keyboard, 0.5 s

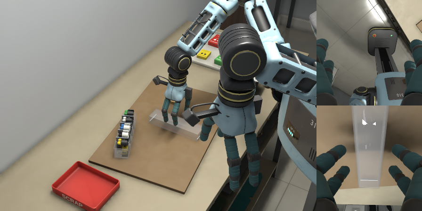R 62 962 1190, 0 100 -1, 50 1 87, 64, tips 19 -40 131, 19 40 131, -19 40 131, -19 -40 132. L 126 567 578, 0 100 0, -32 0 95, 112, tips 19 66 131, 19 -66 131, -19 -66 131, -19 66 131. Base. Camera 1040, 0 61 79, 100 0 0

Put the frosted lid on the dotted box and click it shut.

R> a1 f5 e1
